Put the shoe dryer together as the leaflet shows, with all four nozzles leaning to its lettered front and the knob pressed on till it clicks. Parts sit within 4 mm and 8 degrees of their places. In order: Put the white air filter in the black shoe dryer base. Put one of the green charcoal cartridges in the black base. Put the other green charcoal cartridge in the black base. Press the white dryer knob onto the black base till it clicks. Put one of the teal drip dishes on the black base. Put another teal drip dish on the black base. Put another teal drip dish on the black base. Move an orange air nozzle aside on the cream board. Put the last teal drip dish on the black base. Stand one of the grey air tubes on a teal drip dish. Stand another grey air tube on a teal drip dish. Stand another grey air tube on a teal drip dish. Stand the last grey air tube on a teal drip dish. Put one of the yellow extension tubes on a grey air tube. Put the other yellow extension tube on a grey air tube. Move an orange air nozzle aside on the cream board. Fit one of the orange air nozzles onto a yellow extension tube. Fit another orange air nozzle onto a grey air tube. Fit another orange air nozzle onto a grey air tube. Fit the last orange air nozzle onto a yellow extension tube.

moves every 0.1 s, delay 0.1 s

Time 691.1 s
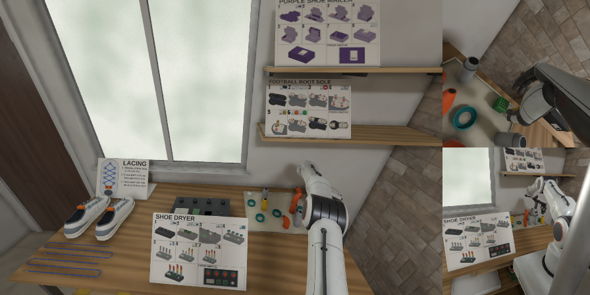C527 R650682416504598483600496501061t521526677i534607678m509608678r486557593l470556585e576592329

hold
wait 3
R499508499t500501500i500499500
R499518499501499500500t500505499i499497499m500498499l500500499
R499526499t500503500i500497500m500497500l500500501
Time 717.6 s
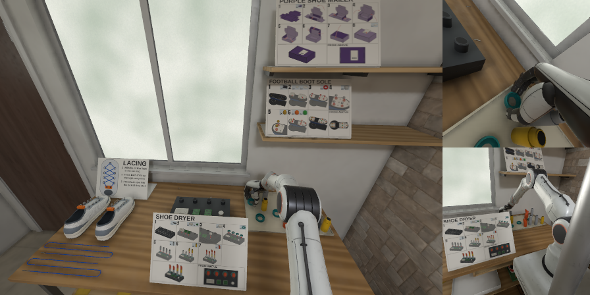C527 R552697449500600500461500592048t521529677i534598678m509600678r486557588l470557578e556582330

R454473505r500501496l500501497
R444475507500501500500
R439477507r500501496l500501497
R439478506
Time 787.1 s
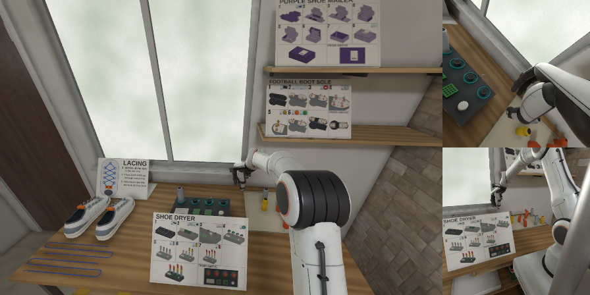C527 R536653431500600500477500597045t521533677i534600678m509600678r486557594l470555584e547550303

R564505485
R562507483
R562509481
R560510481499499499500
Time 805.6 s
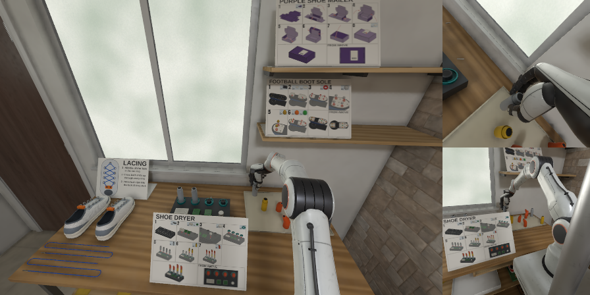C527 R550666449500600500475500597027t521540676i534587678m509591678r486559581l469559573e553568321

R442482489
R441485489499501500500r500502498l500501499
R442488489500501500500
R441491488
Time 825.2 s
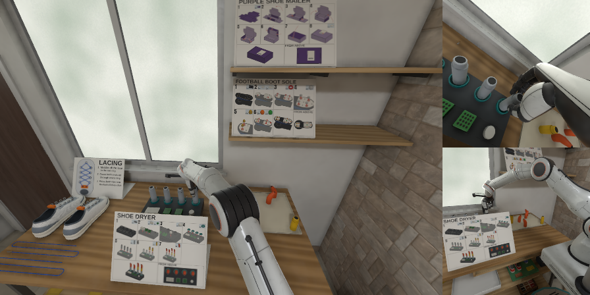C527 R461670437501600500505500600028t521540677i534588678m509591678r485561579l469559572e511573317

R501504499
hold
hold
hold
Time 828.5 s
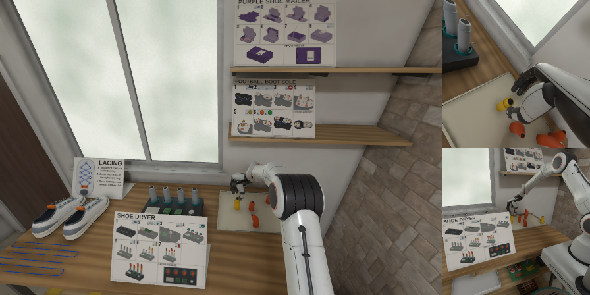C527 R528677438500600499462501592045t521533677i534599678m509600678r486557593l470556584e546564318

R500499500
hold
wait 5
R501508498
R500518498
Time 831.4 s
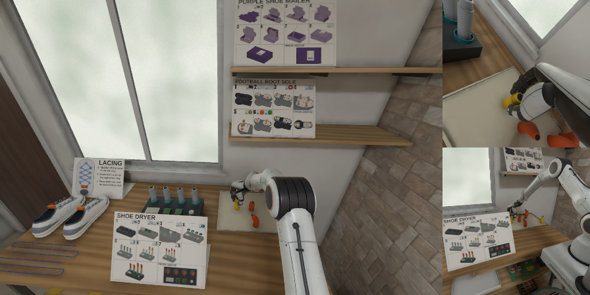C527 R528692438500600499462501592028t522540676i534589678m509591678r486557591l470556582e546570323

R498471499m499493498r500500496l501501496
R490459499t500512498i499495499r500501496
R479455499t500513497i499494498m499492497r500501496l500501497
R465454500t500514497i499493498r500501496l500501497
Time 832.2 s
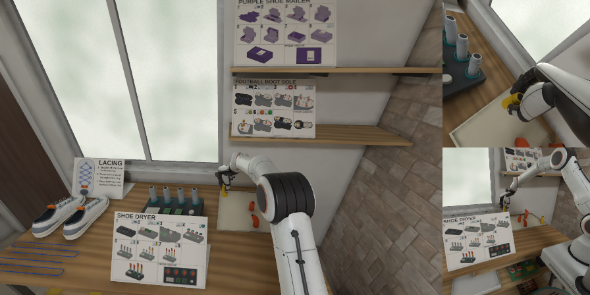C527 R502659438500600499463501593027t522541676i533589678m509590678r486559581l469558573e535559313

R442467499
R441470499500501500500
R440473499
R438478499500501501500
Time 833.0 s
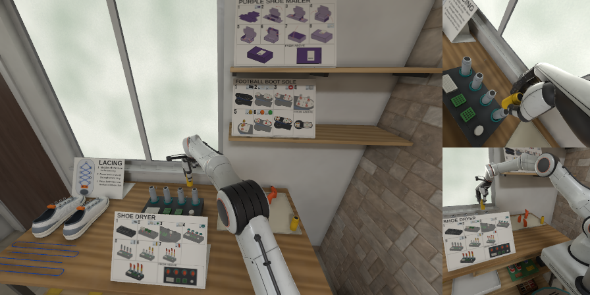C527 R452641438500600499466501594027t522541676i533589678m509590678r486560580l469559572e516568316

R465506499
R481513500
R493515500
R499510499
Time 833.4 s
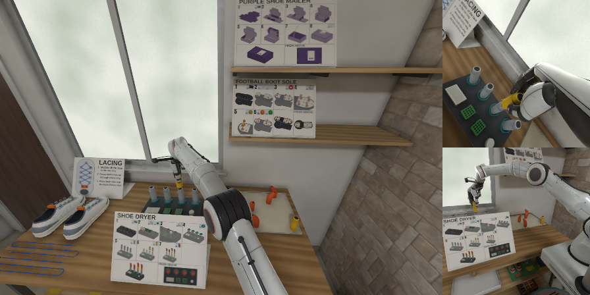C527 R439646438500600499466501594027t522541676i533589678m509590678r486560580l469559572e507579319

hold
hold
hold
hold
hold
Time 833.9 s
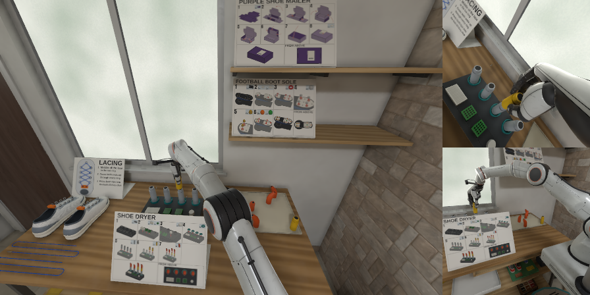C527 R439647438500600499466500594027t522541676i533589678m509590678r486560580l469559572e507578319

R502498499
hold
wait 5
R501500499500501499500
R501502499500501498500
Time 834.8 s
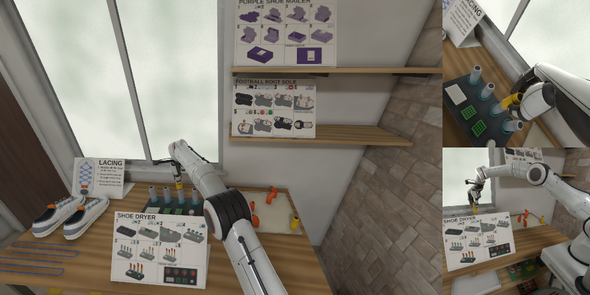C527 R439647438500600499467501594027t522541676i533589678m509590678r486560580l469559572e507579319

R501504499499500497500
R501504499t499515496i500494498m500490496r499501499
R501503499
R501503499
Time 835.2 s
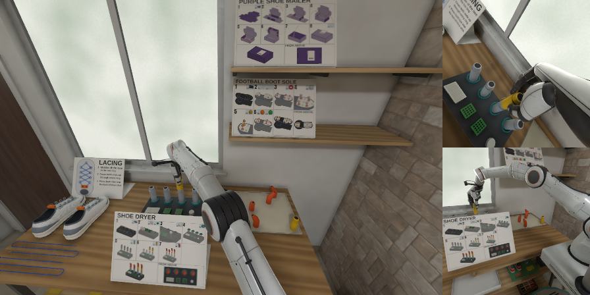C527 R439649438503600498467503594027t521541676i534589678m509590678r486561579l469559572e506581320

R501504499
R501504499
R501504499
R502503498
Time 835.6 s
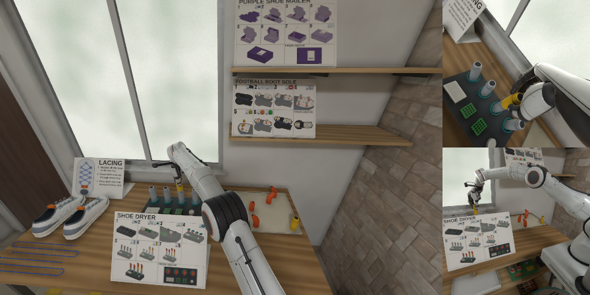C527 R439652438503600498467503594027t521541676i534588677m509590678r485561579l469559572e506581320

R502504498
R501503499
R501504499
R501504499
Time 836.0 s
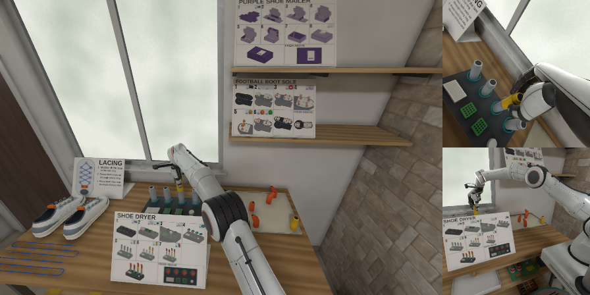C527 R439654438503600498467503594027t521541676i534588677m509590678r485561579l469559572e506581320

R501502499
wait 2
Rt500507498i499498499m500495498
Rt500501500i500500501m500499500
Rt500499500i500501500m500501500
R501497498t500499500i500502500m500502500
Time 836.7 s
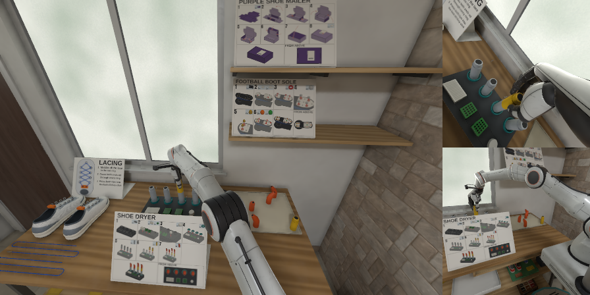C527 R439655438503600498467502594029t521539677i534589678m509591678r485561579l469559572e506582320

R501486498t500498500m500502500
R502472499t500498500i500503500m500503500
R505462498t500494500i500508500m500507500r500498505l501498505
R511463496t500496500
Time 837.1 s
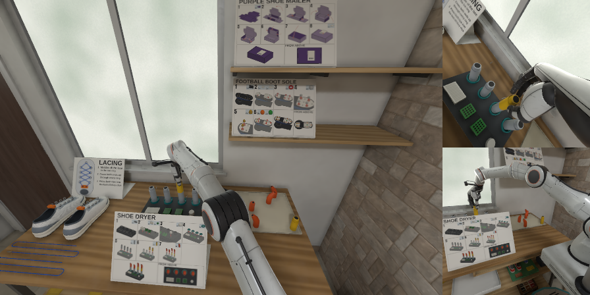C527 R440647438503600499467502594035t521537677i534592678m509594678r485561579l469559572e506581320

R522471493r500498510l501498508
R533482491i500502501l501499506
R545496489r500501505l500500504
R553505488500499500500i499501500r500500503l500500502
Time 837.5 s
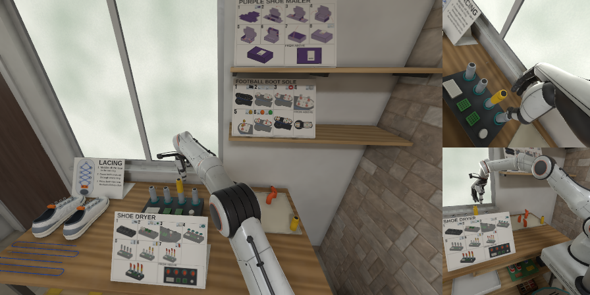C527 R453638435503600499467502594045t521533677i534599679m509600678r486558590l469556582e515567314

R559511487l500500502
R562512485r500499502
R562513485r500499502l501499501
R562514485499499500500l501499501
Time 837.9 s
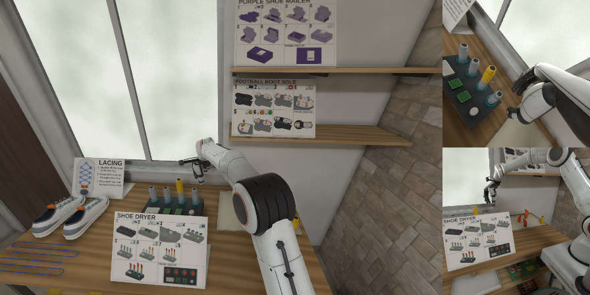C527 R475643430502600500466501594045t521533677i533600678m509600678r486558593l469556583e524557307

R561514486
R562514486
R563513485499500500500
R563514485
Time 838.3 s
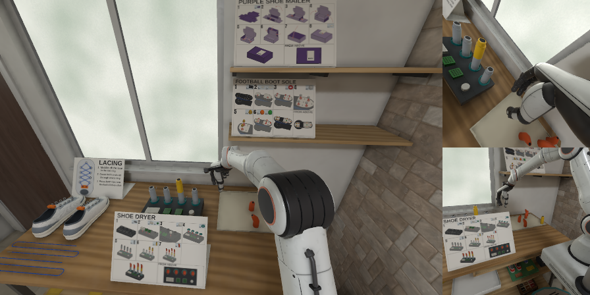C527 R502649425502600500465501594045t521533677i533600678m509600678r486557594l470555584e535549301

R561513486500499500500
R561514486
R563514485
R561514486499499500500
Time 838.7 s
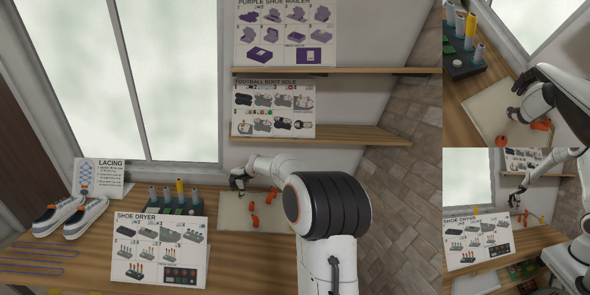C527 R529655419501600500464500593045t521533677i533600678m509600678r486557594l470555584e544546297

R561514486
R561515486
R561514485
R561514485499499500500
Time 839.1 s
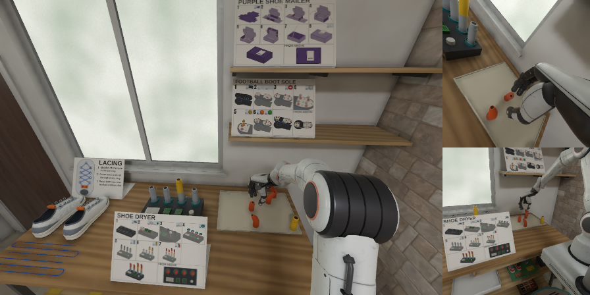C527 R555662413500600500463500593045t521533677i533600678m509600678r486557594l470555584e553546296

R562515485
R562515486
R562514486
R561514485
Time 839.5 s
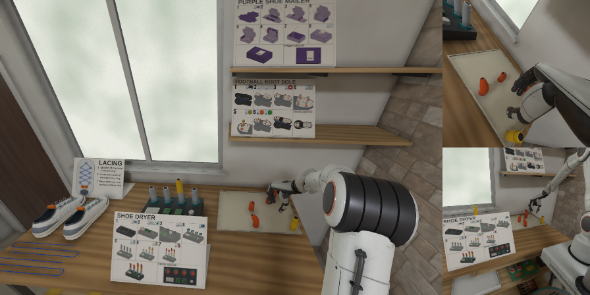C527 R585669407500600499462500592045t521533677i533600678m509600678r486557594l470555584e566550298

R553513487
R545513489500500499500
R531513492
R518512495
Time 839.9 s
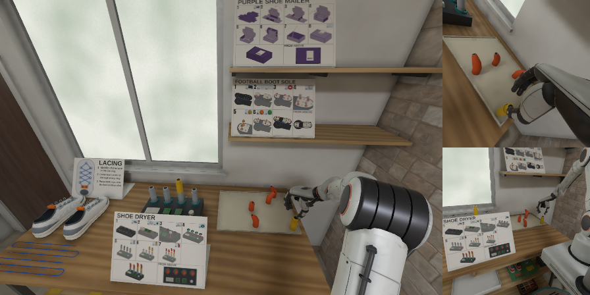C527 R604675403499600499461500592045t521533677i533600678m509600678r486557594l470555584e575555301

R507507498
hold
hold
hold
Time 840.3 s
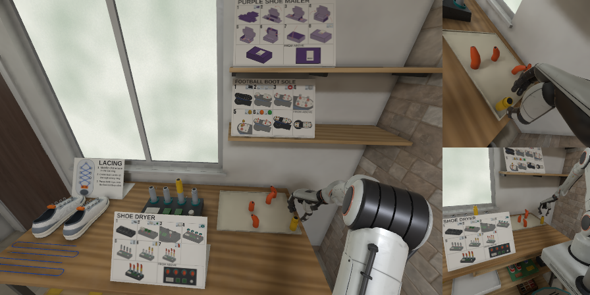C527 R606677402500600499462501592045t521533677i533600678m509600678r486557594l470555584e577556301

hold
hold
R498499499
R497499499
hold
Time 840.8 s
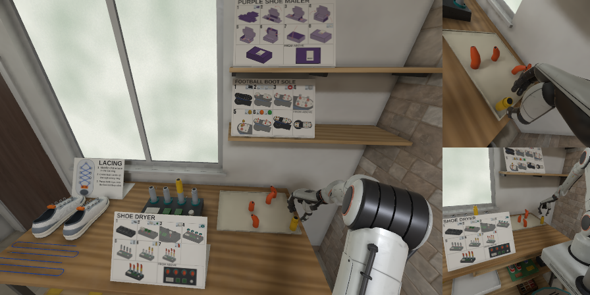C527 R606677402500600499462501592045t521533677i533600678m509600678r486557594l470555584e576556301

hold
hold
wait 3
R499508499
R499517498
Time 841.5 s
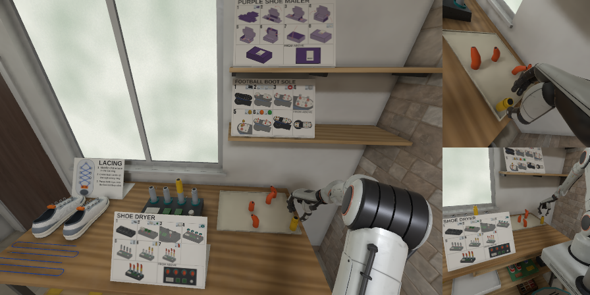C527 R606677402500600499462501592045t521533677i533600678m509600678r486557594l470555584e576556301

R499525498500500501500
R499526499
R500521499
R500515499
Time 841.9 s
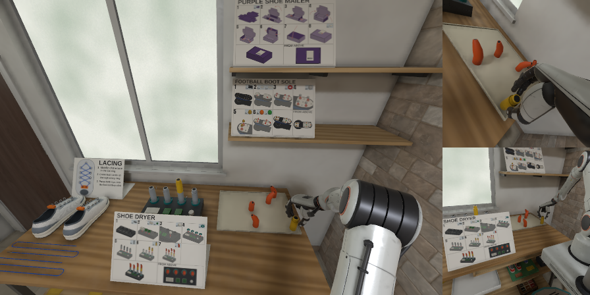C527 R605688402499600499462501592045t521533677i533600678m509600678r486557594l470555584e579560305

R500508499
hold
hold
Rt500503500i500498500m500496500
Rt500505500i500495500m500494500
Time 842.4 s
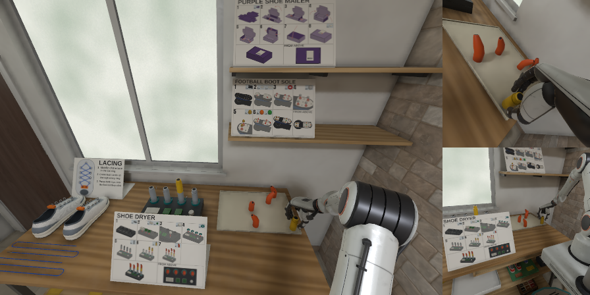C527 R605691402499600499462500592045t521533677i533600678m509600678r486557594l470555584e580562306

Rt500505500m500494500
Rt500505500i500495500m500494500
Rt500504500i500495500m500494500
Rt500501500i500495500m500499499
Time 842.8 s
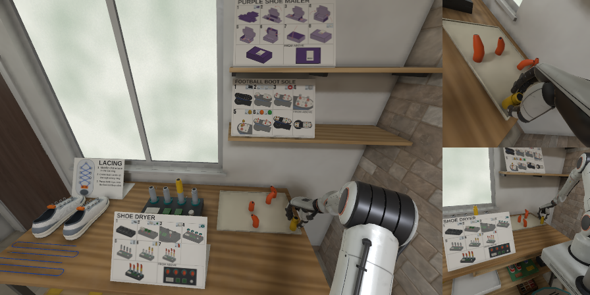C527 R605691402499600499462500592032t521539677i533594678m509592679r486557594l470555584e580562306

Rt500499500i500495500
Ri500495500
Rt500503500i501500500m500499500
Rt501509498i500499499m499497499r500500498l500500499
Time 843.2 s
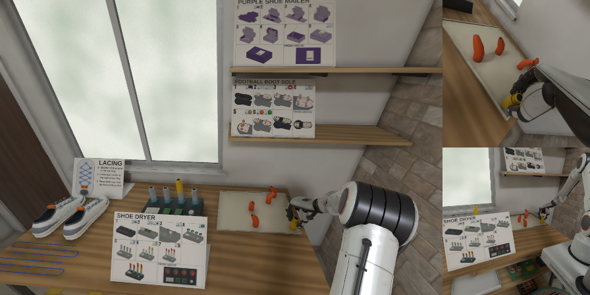C527 R605691402499600499462500592031t521538677i534588678m509592678r486557594l470555584e580562306

Rt501514497i499497499m499494499r500500496l501501496
Rt501511497i499495498m500494498r500500496
R499497499i499494498r500500496l501501496
R495489500m500494498r500500496l501501497
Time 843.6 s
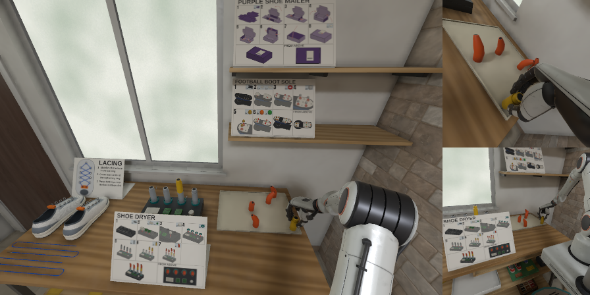C527 R605691402499600499462500592028t521541676i534589678m509591678r486557590l470556581e580562306

R488480502r500501496l501501497
R475474505t501511498r500501496l500501497
R462473508r500501496l500501497
R452473511t501513497i499494499m500493498r500501496l500501497
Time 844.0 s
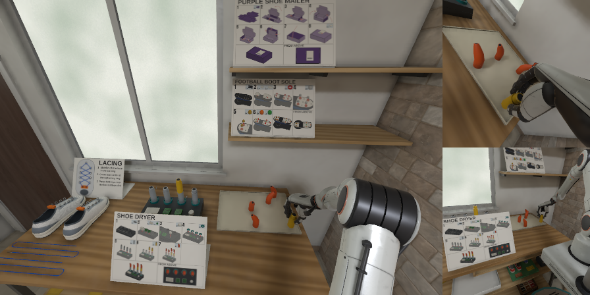C527 R597683404499600500462500592028t521541677i534589678m509591678r486558585l470558576e573556303

R447472512500501500500t501514496i499493498m500492497r500501496l500501497
R445472513t501515496r500501497
R444471513r499502498
R445472513500500500500
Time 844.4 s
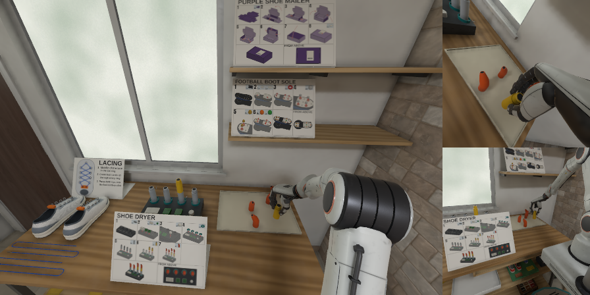C527 R578673409500600499463500593027t521541676i534589678m509591678r486559581l469559573e564551300

R443471513
R443473513
R442474513500501501500
R443477513
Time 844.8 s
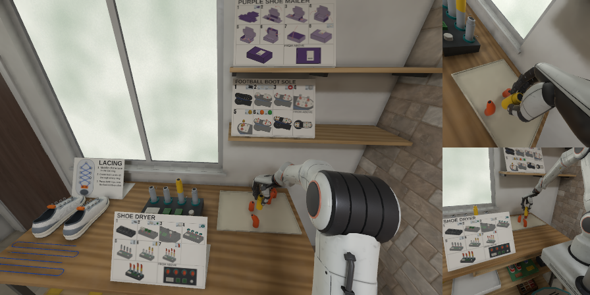C527 R550660415500600499463501593027t521541676i534589678m509591678r485560580l469559573e551546296

R442478513
R441479514501500501500
R442481514
R441484514501501501500
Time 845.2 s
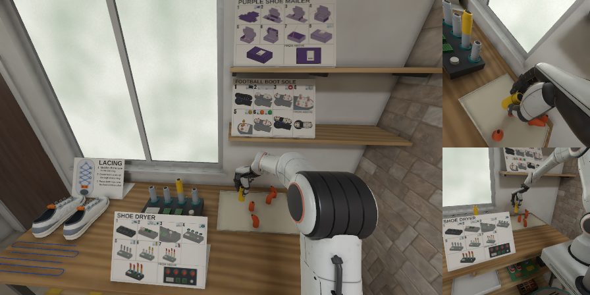C527 R525651421500600499464501593027t521541676i534589678m509591678r485560580l469559573e543547298

R439485514
R439487513
R441488513
R440489514500501501500
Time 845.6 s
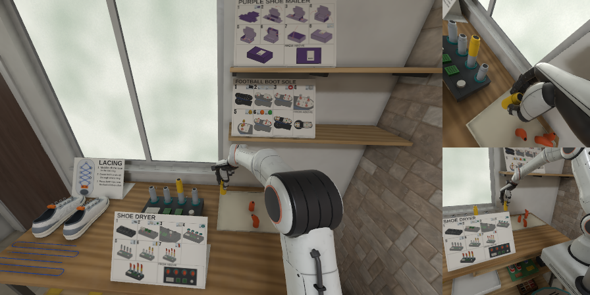C527 R499645428500600499465501594027t521541676i534589678m509591678r485560580l469559573e534551303

R441489514
R442491513
R446493512
R456500510
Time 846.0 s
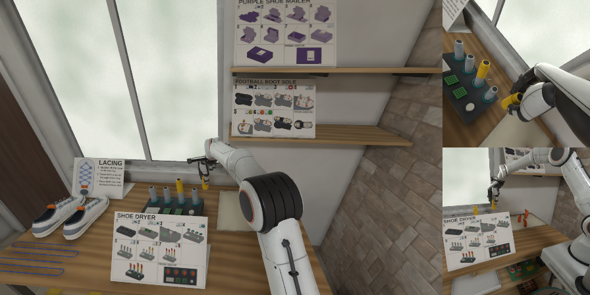C527 R473642434500600498466502594027t521541676i534589678m509591678r485560580l469559573e523560311

R468506507
R483513504
R494514501
R501510500
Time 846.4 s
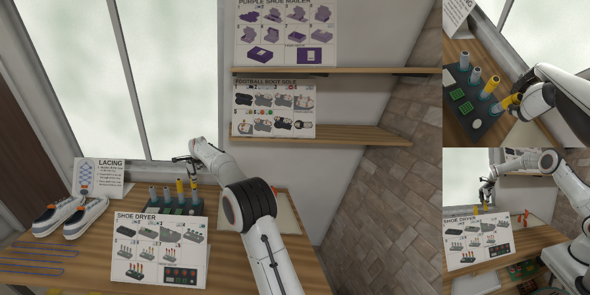C527 R461644437500600498466502594027t521541676i534589678m509591678r485560580l469559573e519565314

Rt500512497i499494498r500501499l500501499
Rt500510498i499495499m500494498
Rr500501499
hold
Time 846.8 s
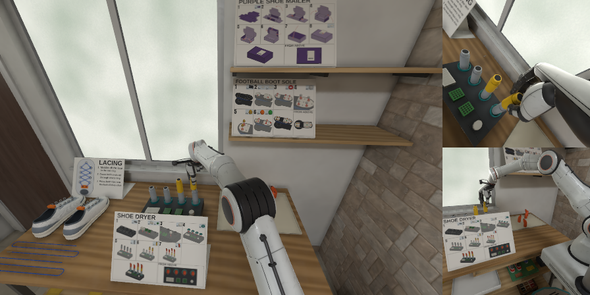C527 R461647437500600499466501594027t521541677i534589678m509591678r486561579l469560572e518565314

hold
R502498499
R503498498
hold
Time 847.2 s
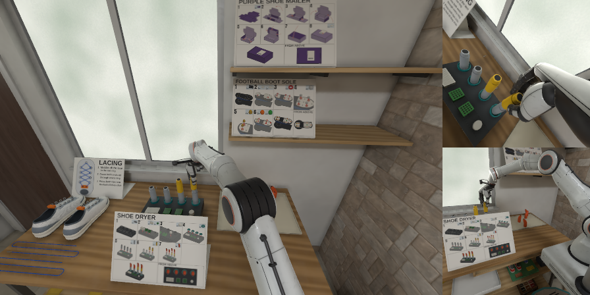C527 R461647437499600499466501594028t521540677i534588678m509591678r486561579l468560572e519565314

R502499499
hold
R501499499
hold
hold
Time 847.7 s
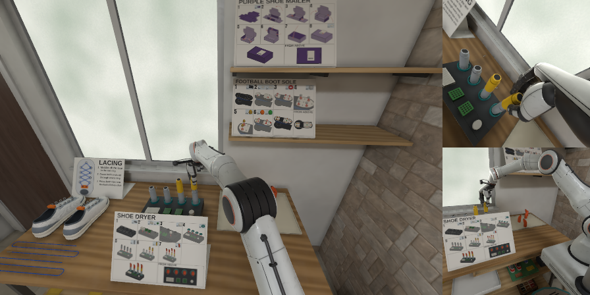C527 R462647437499600499466501594028t521540677i534588678m509591678r486561579l468560572e519565314

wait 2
R501499499500500499500
R501501500
R500503500500500498500
R501504499
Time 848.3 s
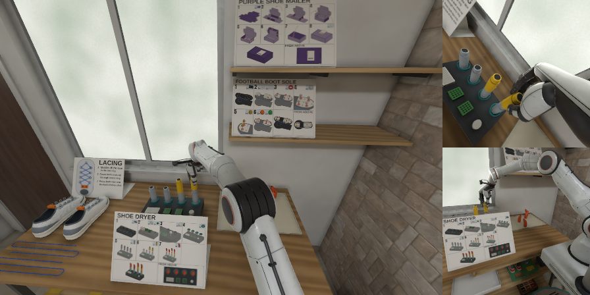C527 R462648437501600498466502594028t521540677i534588678m509591678r486561579l468560572e518566315

R500503499
R501503499
R501504499
R501504499
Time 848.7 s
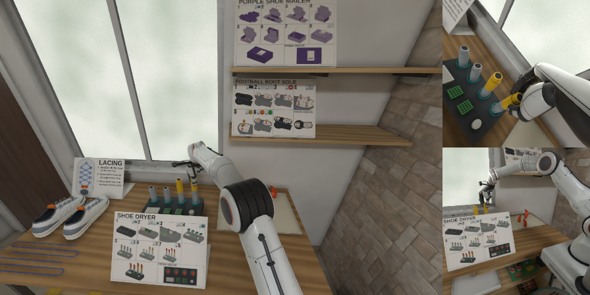C527 R461650437502600499466502594028t521540677i534588678m509591678r486561579l468560572e518567315

R501504499
R501504498
R501504498
R501503499
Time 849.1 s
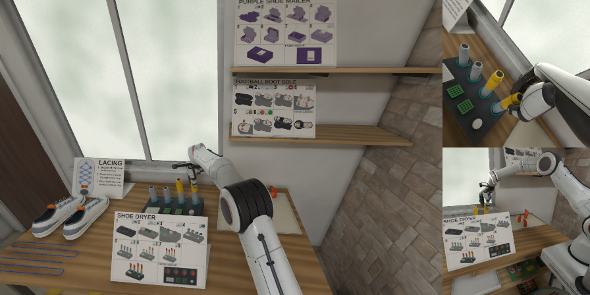C527 R461653437502600498466502594028t521540677i534588678m509591678r486561579l468560572e518567315

R501503499
R501503499
R501502499
R501501499
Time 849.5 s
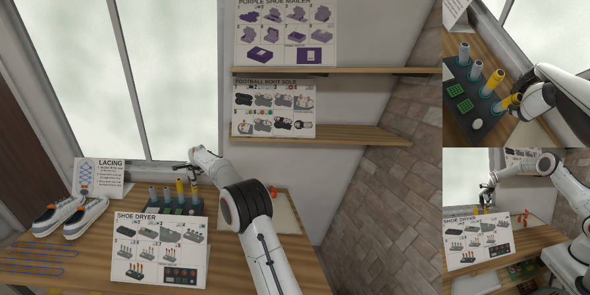C527 R461654437502600498466502594028t521540677i534588678m509591678r486561579l468560572e518567316

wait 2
Rt501507498i499497499m500496498
R501499499499500500500t500501500i500499500m500499500
Rt500499500i500501500m500501500
R501497499t500499500i500502500m500502500
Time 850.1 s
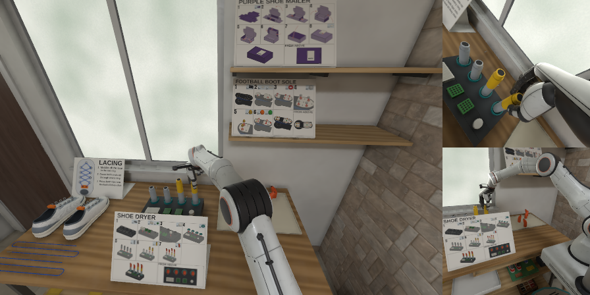C527 R461655437502600498466503594030t521539677i534589678m509591678r486561579l468560572e517568316

R501486498t500498500i500503500m500502500
R502473499t500498500i500503500m500503500
R505464498t500494500i500508500m500507500r500498503l501498503
R509464496500501500500t500491500i500512500m500510500r500498505l500499505
